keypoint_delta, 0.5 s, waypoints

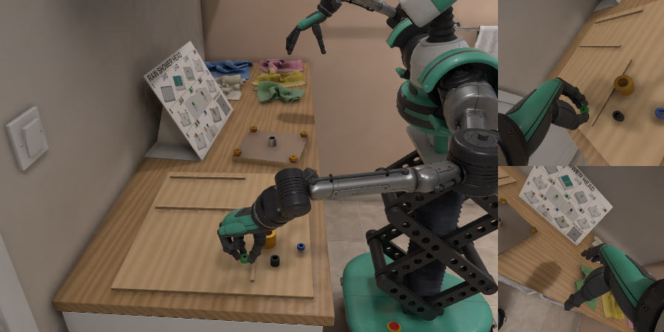R 191 386 1501, 0 100 0, -100 0 10, 96, tips 15 -12 123, 21 106 124, 4 106 125, -13 107 122, -28 104 102. L -24 566 653, -3 100 2, 82 4 -57, 12, tips 15 -31 125, 24 -57 126, 7 -59 125, -10 -42 57, -22 -41 51. Base. Camera 625, -1 49 87, 100 3 0

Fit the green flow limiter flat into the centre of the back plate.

R500500500 L513430597490499507509500494t501486496i498506498m500505498r499499500l500500500 B500500500
